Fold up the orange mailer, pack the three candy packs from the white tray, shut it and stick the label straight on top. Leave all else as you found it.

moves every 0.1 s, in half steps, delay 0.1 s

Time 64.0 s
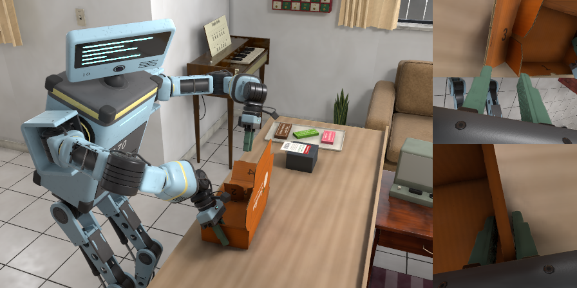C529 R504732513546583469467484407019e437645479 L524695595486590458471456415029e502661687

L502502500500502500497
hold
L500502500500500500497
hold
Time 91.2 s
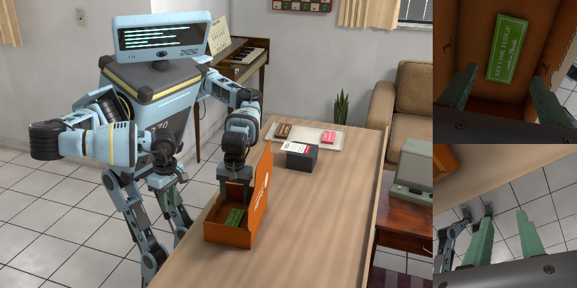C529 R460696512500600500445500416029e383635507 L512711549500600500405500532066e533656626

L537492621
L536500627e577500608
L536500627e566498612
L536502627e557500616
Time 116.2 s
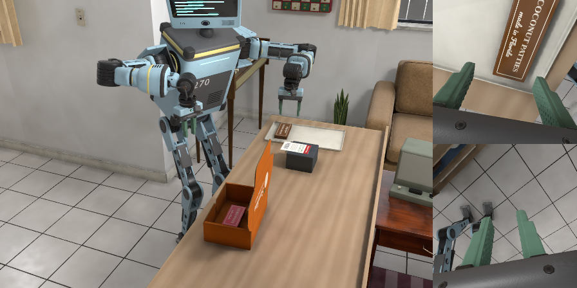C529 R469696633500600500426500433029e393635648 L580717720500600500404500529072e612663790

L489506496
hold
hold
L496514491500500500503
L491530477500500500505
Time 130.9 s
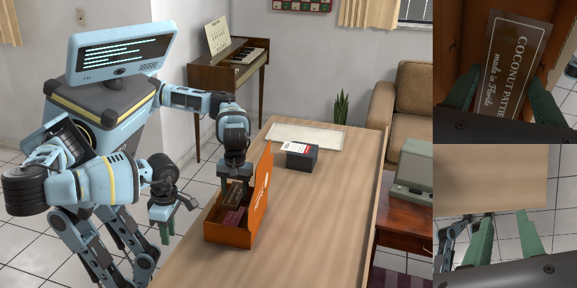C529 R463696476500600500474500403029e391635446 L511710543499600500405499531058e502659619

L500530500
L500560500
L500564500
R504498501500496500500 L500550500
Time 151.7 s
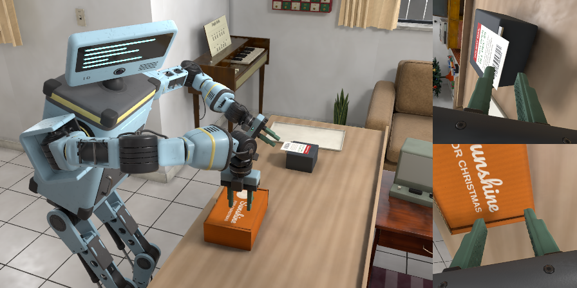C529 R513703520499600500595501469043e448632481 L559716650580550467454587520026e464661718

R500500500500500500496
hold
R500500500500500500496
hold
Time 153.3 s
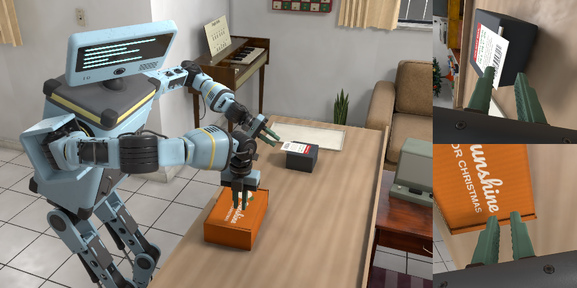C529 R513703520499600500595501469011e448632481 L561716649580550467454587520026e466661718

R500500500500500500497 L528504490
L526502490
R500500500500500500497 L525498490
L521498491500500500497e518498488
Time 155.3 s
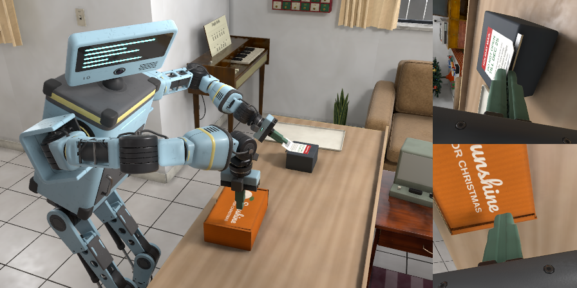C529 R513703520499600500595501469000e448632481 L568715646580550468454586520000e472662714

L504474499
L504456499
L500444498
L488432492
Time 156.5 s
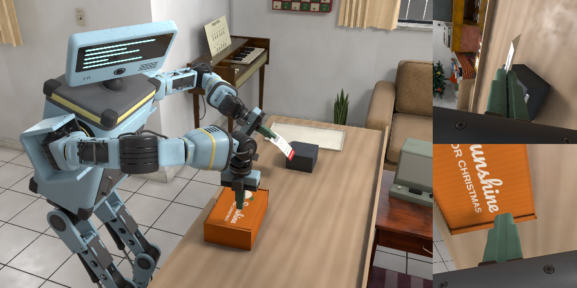C529 R513703520499600500595501469000e448632481 L550695614581550469453587518000e485660702

L442500394
L442500394500498500500e564516400
L440502395e559514387
L442500396500498500500e549516380
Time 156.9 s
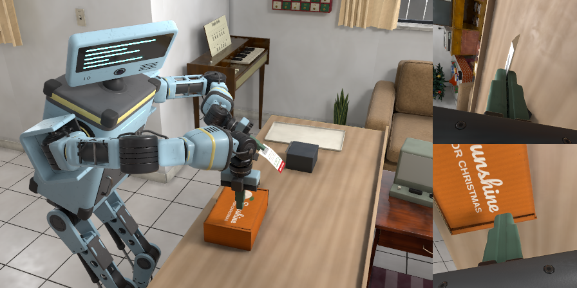C529 R513703520499600500595501469000e448632481 L535695587581550470453587518000e498664680

L442500394e539516372
L440500395500498502500e528514367
L440502395e515514365
L442500394500498500500e505512366
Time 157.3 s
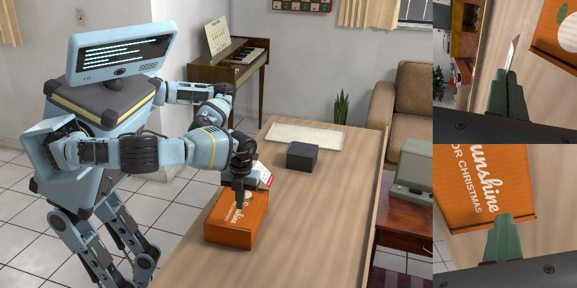C529 R513703520499600500595501469000e448632481 L523695567581551471452586517000e505668651

L442502398e494510370
L449500411e485508389
L460500429500500500500e483504414
L477500462
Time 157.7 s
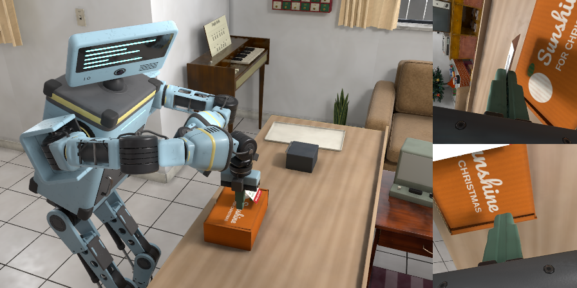C529 R513703520499600500595501469000e448633481 L512695546582551472452586516000e503670627

L491500488
L500500500
hold
hold
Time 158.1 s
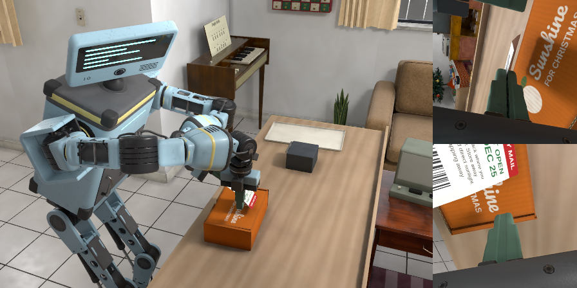C529 R513703520499600500595501469000e448632481 L510695543582551472452586516000e502670625

hold
L500516502
L498530502
L493536504
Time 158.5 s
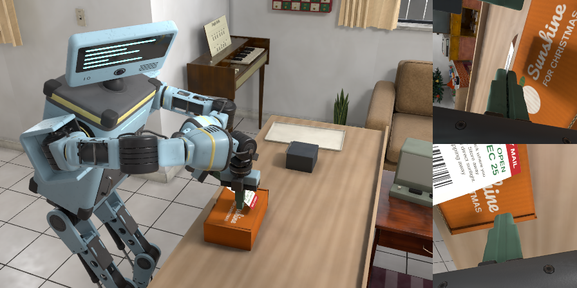C529 R513703520499600500595501469000e448632481 L510699543582551472452586516000e502671626

R501502504 L485536505
R512510524e515500523 L481538506
R525520548e530508544 L483534506
R535530564e540520559 L485536505
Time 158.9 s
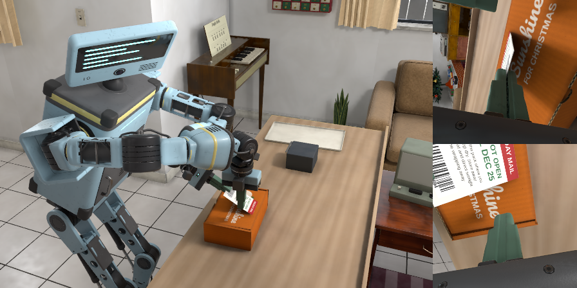C529 R516705525499600500595501469000e452633486 L506706544582550472452586516000e500676626

R536540570 L489538505
R528544559 L495530503
R520544543 L496522501
R509534523
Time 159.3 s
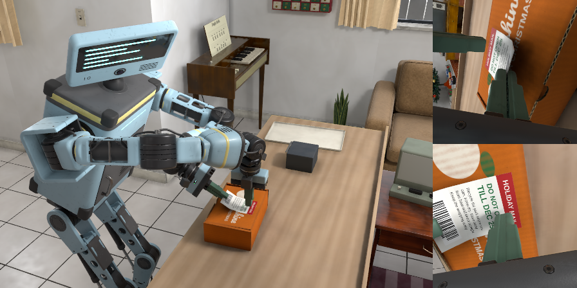C529 R522714538499600500595501469000e459641498 L504713545582551472452586516000e499680626

R502524508 L500502500500500500512
L502496500
L502494500
L491488504
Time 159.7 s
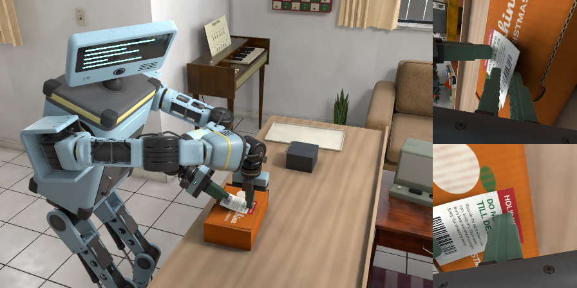C529 R522716539499600500595501469000e460642499 L504713545582550472452586516012e499680626

L478480513500500502510
L482468537501504506500
R500506498 L494458565505510511514e523468567
R500492500 L508454584505514515500e526458599
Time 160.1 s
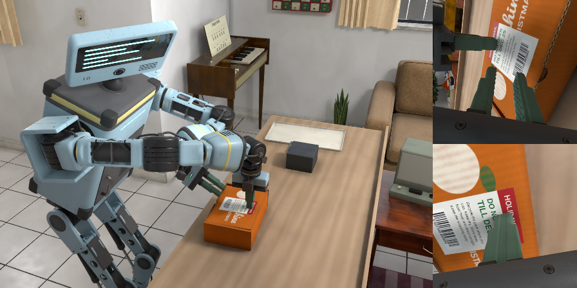C529 R522716539499600500595501469000e460642499 L501706553578555470449584519036e502676633

R496480501 L518452592506514517515e521458620
R479482507 L521452596506514517500e509458633
R460496513 L520454592506514517509e495456634
R454506514 L518462580505514515500
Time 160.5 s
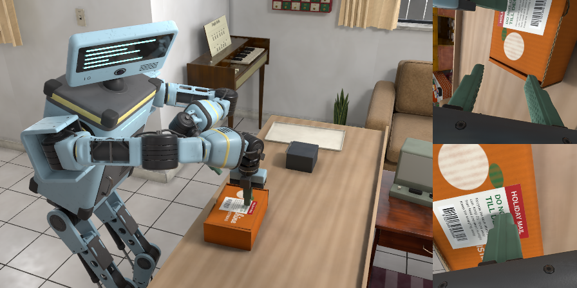C529 R518714541499600500595501469000e458639496 L505695574567565464441576529059e504667661

R461510511e490488484 L514470562505510511500
R479516507e497496495 L507482533504506507500
R492518502e500502500 L502494510
hold
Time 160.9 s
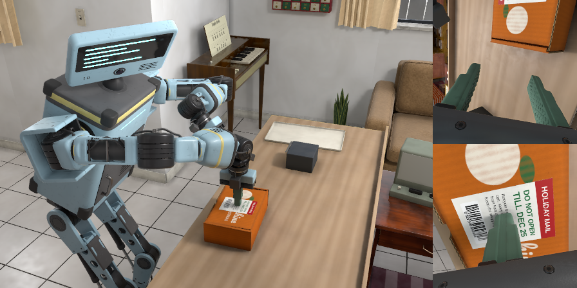C529 R512717543500600500595500469000e457638494 L507691582561570462439571534059e501662674

hold
R500492500
R496480501
R469484509
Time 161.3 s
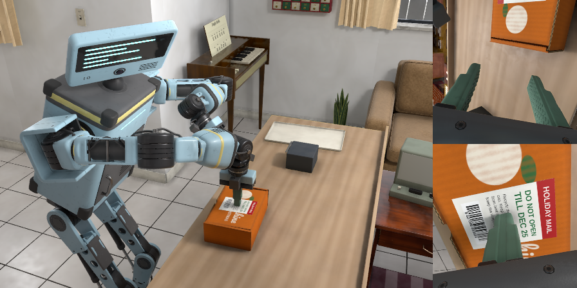C529 R512715543499600500595501469000e457636494 L507691582561570462439571534059e501663674

R443500519
R452516517
R479522507
R494518501
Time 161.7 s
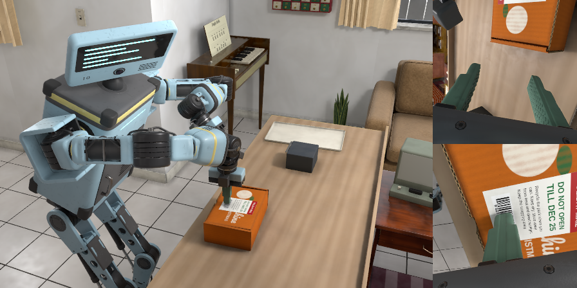C529 R503717545499600500595501469000e455635491 L507691582561570462439571534059e501663674

R500504500
R500490500e499486504
R497470497500502500512
R488450476
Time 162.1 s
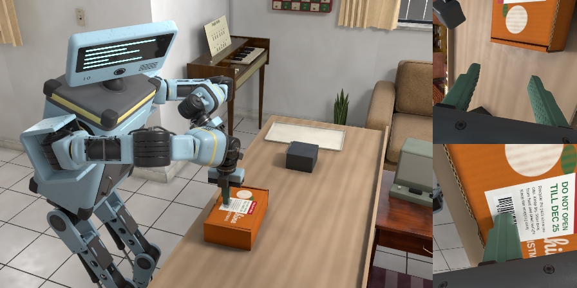C529 R503714545499600500595501469007e454633491 L507691582561570463438571534059e501663674

R477440454500500500524
R465444436 L500500498
R461448425500500502522e443466439
R460450421
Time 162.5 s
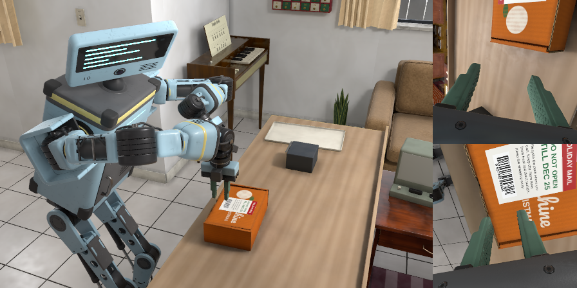C529 R495700530499600500595501469048e444625479 L507691582561570462439571534059e501663674

R461450425500500500515
R465458434
R474466446
R485482471
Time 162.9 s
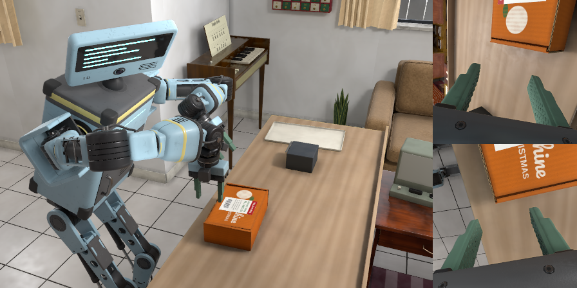C529 R488692517500600500595500469060e431622467 L507691582561570462439571534059e501663674

hold
hold
hold
hold
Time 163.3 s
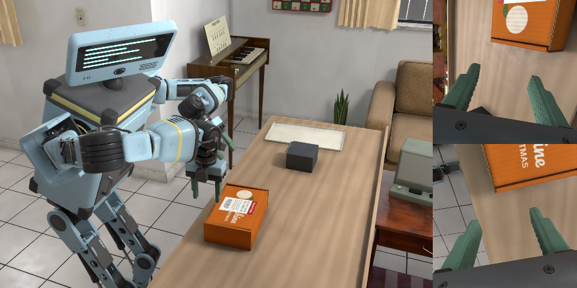C529 R488692516499600500595501469060e430622467 L507691582561570462439571534059e501663674

hold
hold
hold
hold
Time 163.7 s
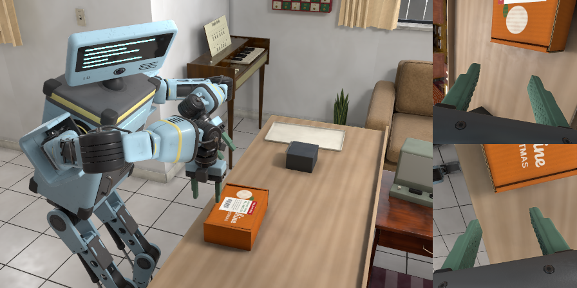C529 R488692516499600500595501469060e430622467 L507691582561570462439571534059e501663674

hold
hold
hold
hold
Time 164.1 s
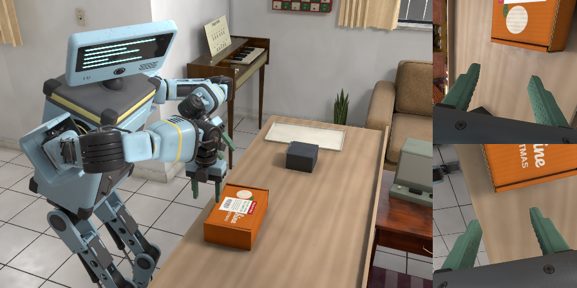C529 R488692516499600500595501469060e430622467 L507691582561570462439571534059e501663674

done
